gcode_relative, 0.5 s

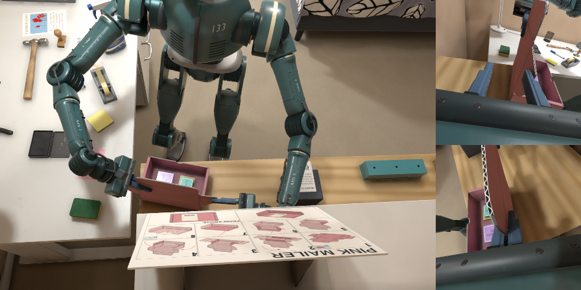R 568 -61 219, -2 77 -64, 100 0 -3, 3. L 597 152 208, 6 -98 -19, -100 -7 2, 50. Base. Camera 876 125 1223, -44 0 -90, -17 98 8

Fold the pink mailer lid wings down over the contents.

T1 G91 G1 X0.0 Y0.0 Z0.0 A0.0 B0.0 C0.0 S0.2
T2 G91 G1 X-31.3 Y-40.4 Z0.4 A-0.3 B0.2 C-4.0 S50.5
